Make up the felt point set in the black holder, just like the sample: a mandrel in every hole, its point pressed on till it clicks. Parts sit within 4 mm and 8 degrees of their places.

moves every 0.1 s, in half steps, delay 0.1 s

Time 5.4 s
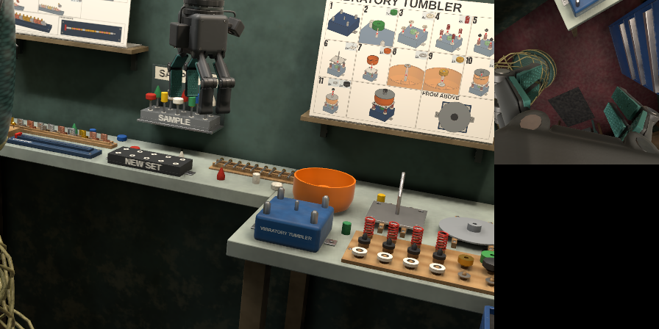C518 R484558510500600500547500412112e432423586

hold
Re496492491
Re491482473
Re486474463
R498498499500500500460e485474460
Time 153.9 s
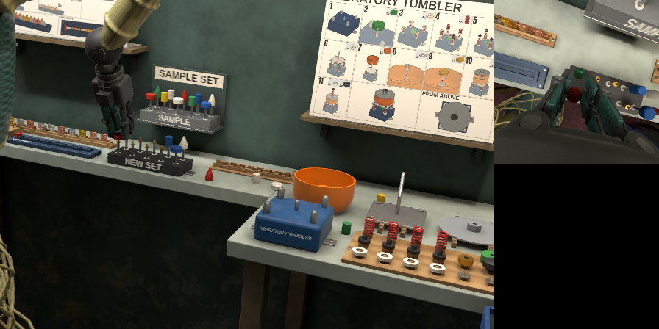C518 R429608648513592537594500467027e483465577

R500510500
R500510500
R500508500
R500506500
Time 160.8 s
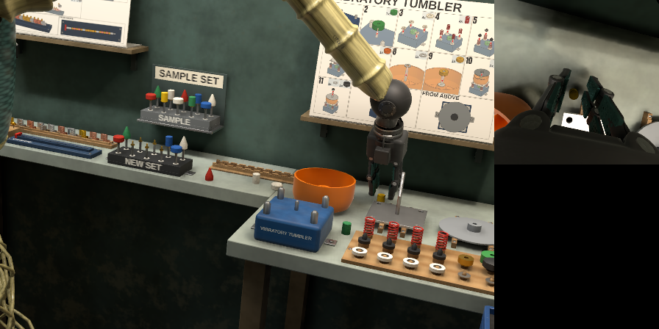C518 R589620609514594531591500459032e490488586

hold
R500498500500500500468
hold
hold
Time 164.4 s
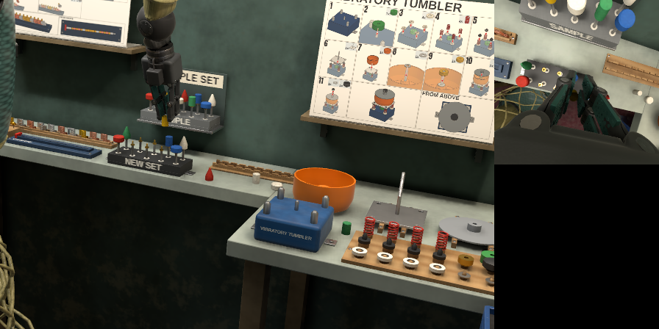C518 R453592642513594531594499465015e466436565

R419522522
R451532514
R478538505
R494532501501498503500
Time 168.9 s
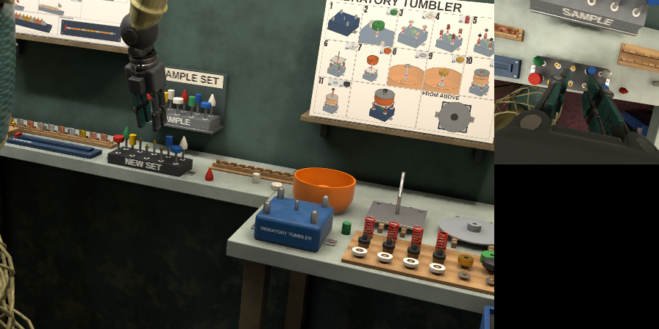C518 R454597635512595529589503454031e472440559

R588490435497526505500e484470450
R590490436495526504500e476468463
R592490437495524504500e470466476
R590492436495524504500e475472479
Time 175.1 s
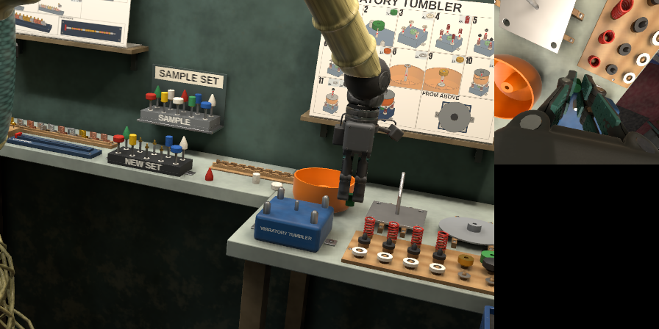C518 R561601559500600500486500401012e490466500

R480414516500462500500e472464470
R462422530500462500500e471462479
R443434545499464502500e473462490
R426454557499470502500e476462504
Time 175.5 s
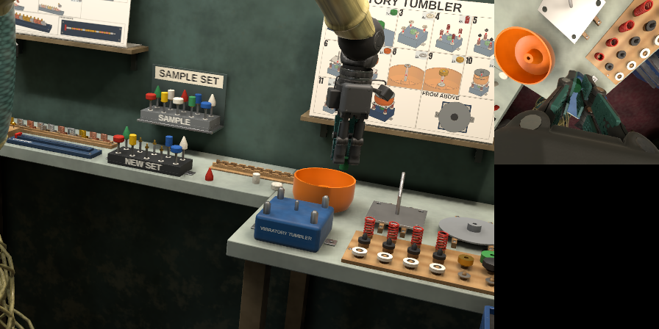C518 R553585565501600500514500401012e483458495

R416472565499476502500e480464516
R412484567500480500500e484468525
R412488567502480501500e486470529
R412488567501480503500e488472530
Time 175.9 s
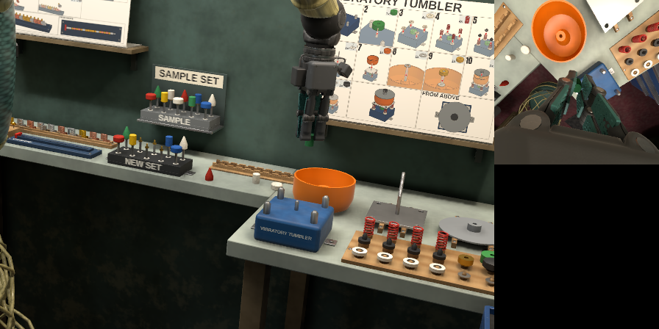C518 R534581578501600500530499405012e479450500

R412488567501482503500e490472534
R412490567502482501500e491474537
R412490567502482501500e489474540
R411490566500482500500e488476545
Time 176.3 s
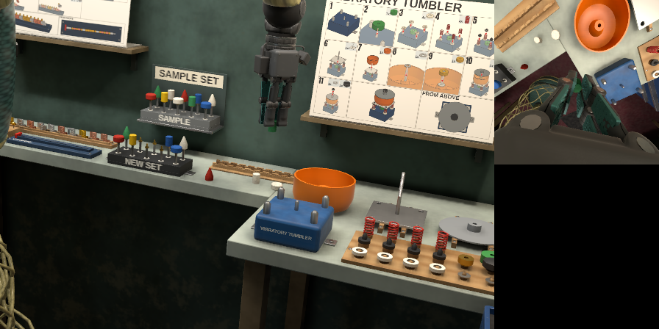C518 R515578593500600500543500410012e477444509

R412488567500480500500e488478545
R412488567501480503500e489478547
R411488566501482503500e488478552
R412488567502482501500e487480554
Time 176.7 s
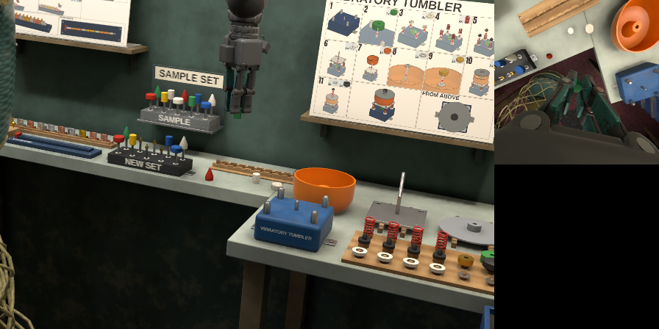C518 R496576607500600499556499417012e473438520

R412488567502480501500e488482556
R412488567502480501500e487484558
R413490566502482501500e486486560
R412494567499480502500e486490562
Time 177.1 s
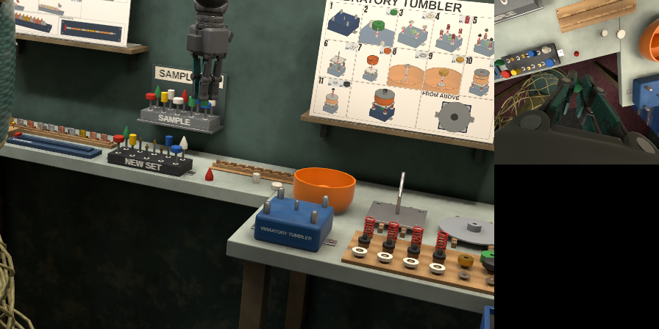C518 R477574621501600500567499426012e470434534

R413500566499478502500e490496567
R422520559502472501500e498508570
R436544549502466501500e510520570
R458566533502462501500e524536567
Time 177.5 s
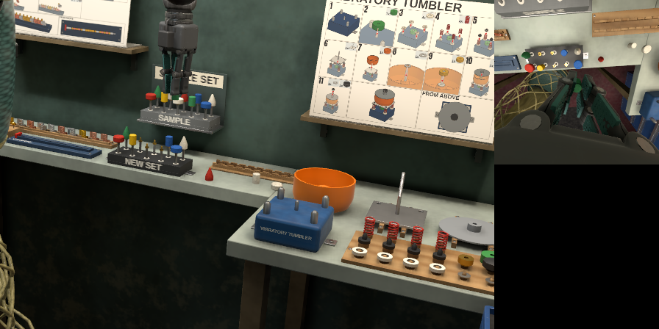C518 R460578633501600499581499441012e469435550

R478580519502462501500e528544560
R488582511502466501500e528546553
R491574506502472501500e524542548
R493560503500482500500e515532543
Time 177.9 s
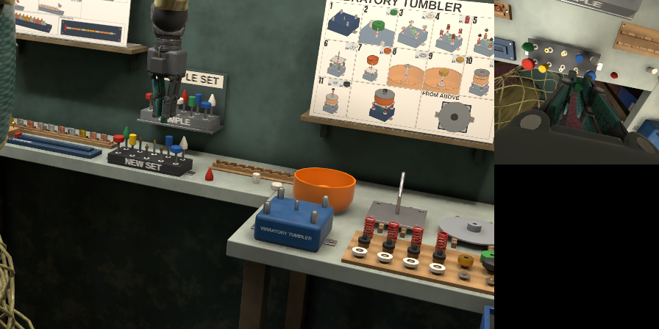C518 R456595637500600500593500464012e474444562

R497550501500492500500e507524538
R500536500e503516525
R500524500e503512518
Re499504509
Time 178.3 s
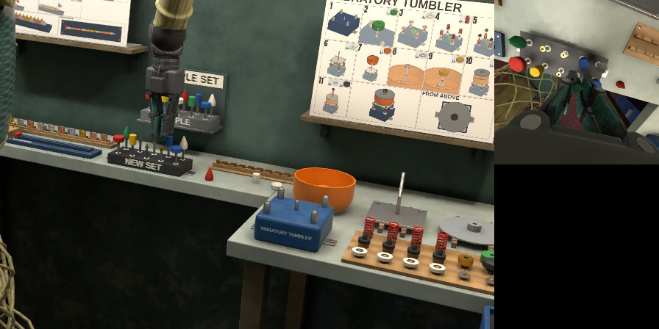C518 R456603637500600500595500467013e476449568

R498502499
hold
hold
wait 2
R500500500
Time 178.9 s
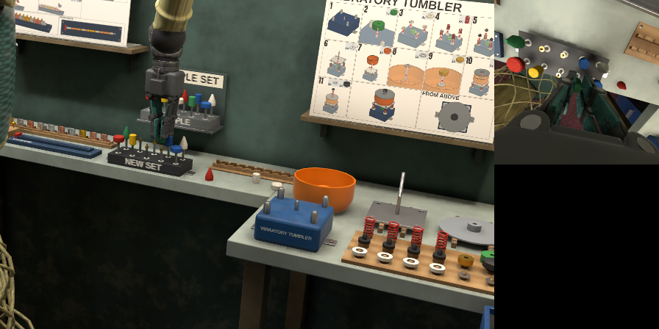C518 R456604637500600500594500467013e475449569

R501504498
R499508497
R499510497
R499510497
R500510500
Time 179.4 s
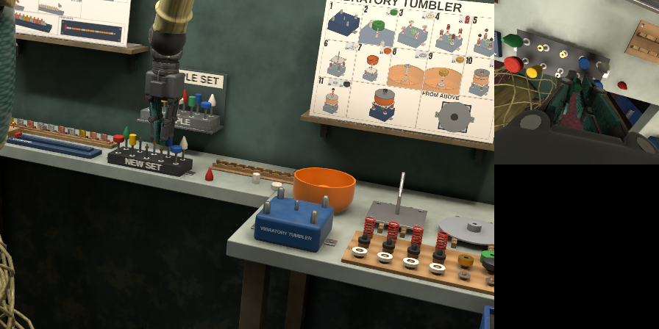C518 R456605636500600500594500467013e476450570

R500510500
R500510500
R500510500
R499510502501500498500
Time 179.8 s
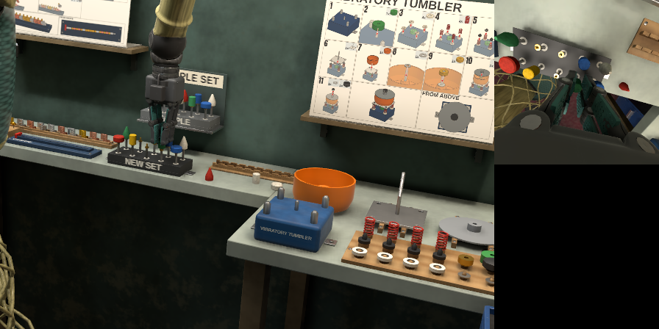C518 R456608636500600500594500467013e476451571

R499508502
R500508500
R500508500
R500500500
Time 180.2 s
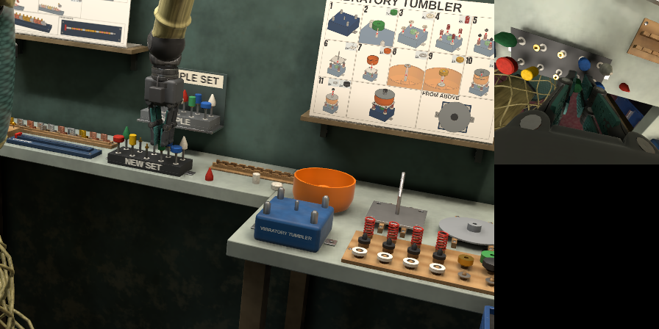C518 R456608636501600500594499467013e476451572

hold
hold
hold
hold
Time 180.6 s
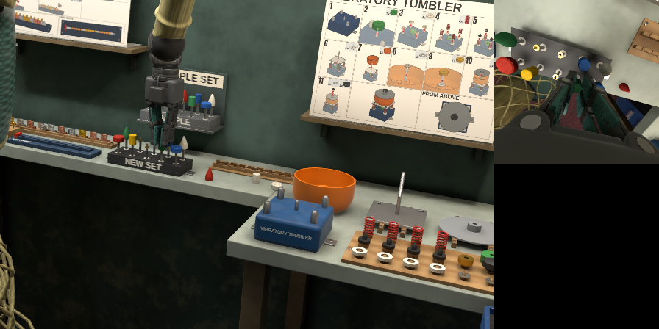C518 R456608636500600500594500467013e476451572

hold
R500500500500500500510
R500500500500500500507
hold
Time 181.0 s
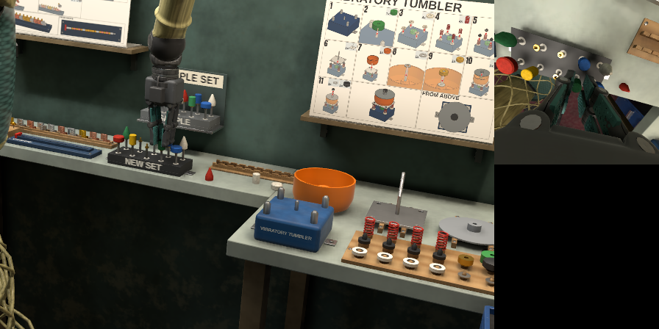C518 R456608636500600500594500467021e476451572

R499500502
R499492502
R498478499
R501464498
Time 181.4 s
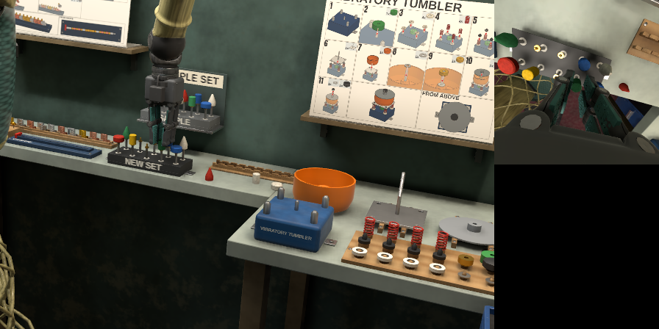C518 R456606636500600500594500467020e476450570

R504460498500502500500
R517468496499508502500e501486468
R535482494499518502500
R552498488500528500522
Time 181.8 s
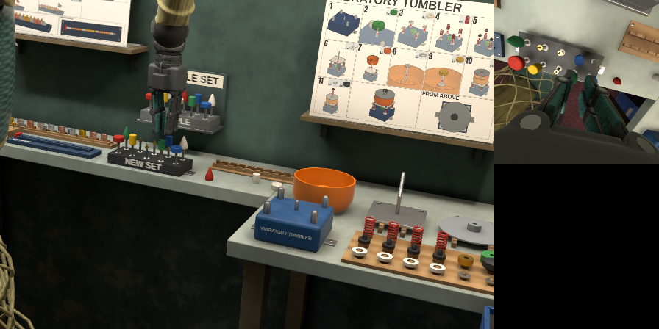C518 R460599635500600500592500461020e476447563

R565506484500534500500
R571506481500538500500
R573506482500538500500e511506476
R573506482500538500500
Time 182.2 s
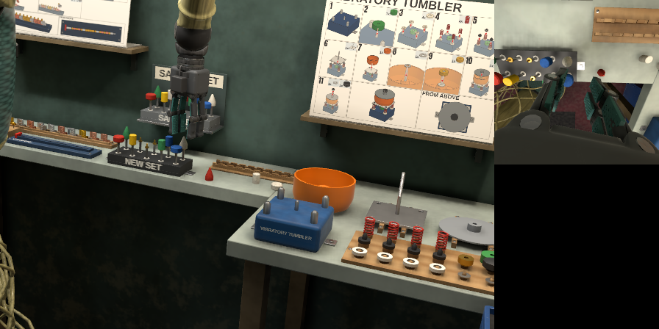C518 R475601631499600500578501438042e479449557

R572508484498538499500
R573512482499538497500
R574516481499538497500e510512492
R571518481500538500500e512516496
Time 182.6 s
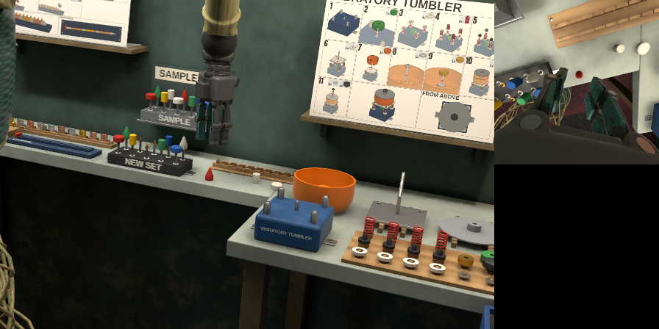C518 R491603628500600500557500418042e483452553

R570522483500538500500
R573524482501538498500
R574528481499538497500
R573530482498538499500
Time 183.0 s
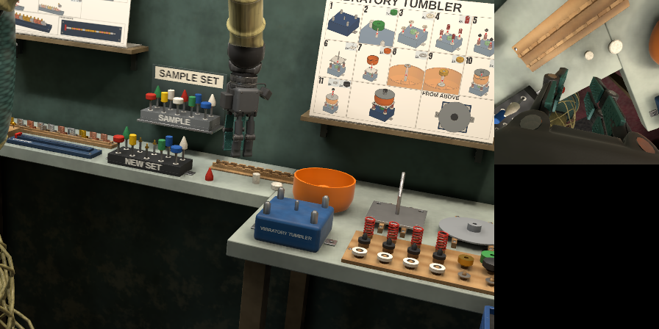C518 R507608624500600500532500405042e487457551

R572530484500538500500e517530504
R570530483501536498500
R566528482499536497500
R556526486498530499500
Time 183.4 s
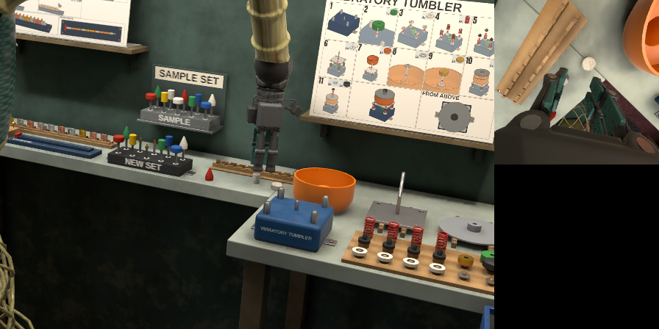C518 R522615620500600500504500400042e491464551

R541524491500522500500
R525520494501514498500
R509518496
R503512499
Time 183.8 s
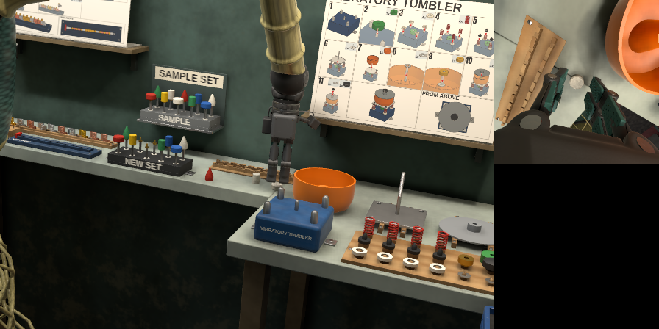C518 R528620618500600500493500400042e493469551

R500506500
hold
hold
hold
hold
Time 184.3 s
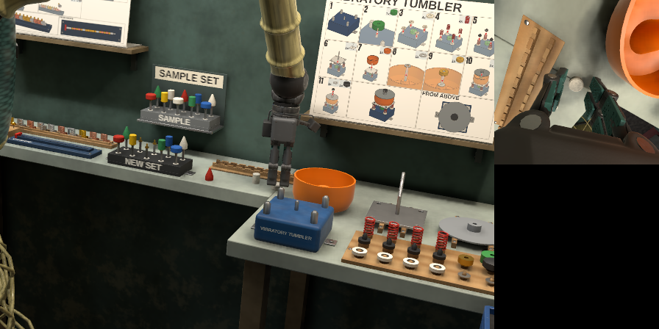C518 R528621618500600500493500400042e493469551

R499510502e500504512
R499522502
R499524502
R500518500
